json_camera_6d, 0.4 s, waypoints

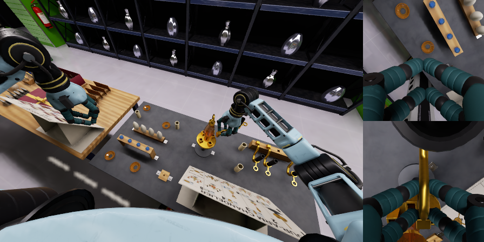R 220 52 632, -10 64 76, 37 74 -57, 4, tips 18 -9 130, 19 11 131, -19 13 131, -19 -13 131. L -322 -10 426, 0 61 79, 84 -43 33, 0, tips 19 6 130, 19 -7 131, -19 -4 130, -19 9 130. Base. Head 9 53. Camera 732, 0 -61 -80
{"right": {"position": [0.220, 0.052, 0.632], "rotation": [0.925, -0.222, 0.309, 0.366, 0.739, -0.565], "gripper": 0.004, "thumb": [0.018, -0.009, 0.130], "index": [0.019, 0.011, 0.131], "middle": [-0.019, 0.013, 0.131], "ring": [-0.019, -0.013, 0.131]}, "left": {"position": [-0.322, -0.010, 0.426], "rotation": [-0.545, -0.665, 0.510, 0.838, -0.433, 0.331], "gripper": 0.000, "thumb": [0.019, 0.006, 0.130], "index": [0.019, -0.007, 0.131], "middle": [-0.019, -0.004, 0.130], "ring": [-0.019, 0.009, 0.130]}, "base": [0.000, 0.000, 0.000], "head": [0.154, 0.918]}

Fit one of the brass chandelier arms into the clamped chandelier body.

{"right": {"position": [0.217, 0.051, 0.632], "rotation": [0.923, -0.226, 0.312, 0.371, 0.739, -0.562], "gripper": 0.000, "thumb": [0.018, 0.010, 0.120], "index": [0.019, -0.018, 0.112], "middle": [-0.019, -0.017, 0.113], "ring": [-0.019, 0.016, 0.113]}, "left": {"position": [-0.322, -0.010, 0.426], "rotation": [-0.552, -0.664, 0.504, 0.834, -0.442, 0.332], "gripper": 0.001, "thumb": [0.019, 0.004, 0.129], "index": [0.019, -0.002, 0.129], "middle": [-0.019, -0.001, 0.128], "ring": [-0.019, 0.005, 0.129]}, "base": [0.000, -0.001, 0.001], "head": [0.154, 0.918]}
